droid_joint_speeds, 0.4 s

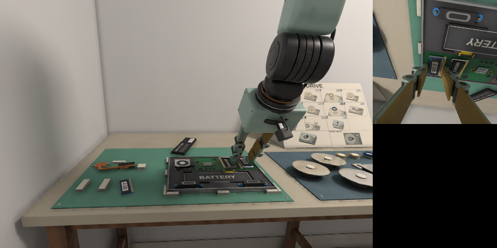R joints 30 47 126 69 -32 -10, 554 -494 44, 0 -57 -82, 100 0 0, 39. Torso joints 149. Base. Camera 781 57 288, -7 -97 -25, -100 6 1

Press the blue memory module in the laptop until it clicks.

[0.01, -0.02, 0.00, 0.02, 0.01, -0.03, 0.78, 0.000, 0.000, 0.000, 0.000]
